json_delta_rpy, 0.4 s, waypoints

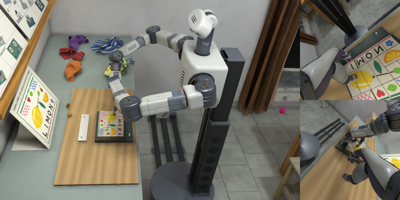R 456 -221 903, 0 0 -100, -1 100 0, 47, tips 16 16 124, 24 78 125, 6 78 125, -10 41 65, -21 39 60. L 446 -55 863, 33 0 -94, 94 -1 33, 49, tips 15 -15 124, 24 -79 126, 7 -79 125, -10 -41 65, -21 -39 59. Base. Camera 471 1316 2029, -11 -79 -61, -99 8 7

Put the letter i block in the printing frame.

{"right": {"position": {"x": 5.2, "y": 5.6, "z": -0.1}, "rotation": {"roll": 0.0, "pitch": 0.0, "yaw": -2.5}, "grip": 0.70, "thumb": {"thumb_x": -1.0, "thumb_y": -11.0, "thumb_z": 0.0}, "index": {"index_x": 0.0, "index_y": 10.0, "index_z": 0.0}, "middle": {"middle_x": 0.0, "middle_y": 10.0, "middle_z": 0.0}, "ring": {"ring_x": -0.1, "ring_y": 0.1, "ring_z": -0.3}, "little": {"little_x": 0.2, "little_y": 0.0, "little_z": 0.0}}, "left": {"position": {"x": -0.6, "y": 0.5, "z": 9.5}, "rotation": {"roll": 0.0, "pitch": -0.1, "yaw": 0.3}, "grip": 0.61, "thumb": {"thumb_x": 0.0, "thumb_y": 5.0, "thumb_z": 0.0}, "index": {"index_x": 0.1, "index_y": -5.6, "index_z": 0.0}, "middle": {"middle_x": -1.0, "middle_y": -5.1, "middle_z": 0.0}, "ring": {"ring_x": 0.0, "ring_y": 0.7, "ring_z": 0.8}, "little": {"little_x": 0.3, "little_y": -0.1, "little_z": -0.6}}, "base": {"forward": 0.0, "left": 0.1, "turn_left": 0.0}}
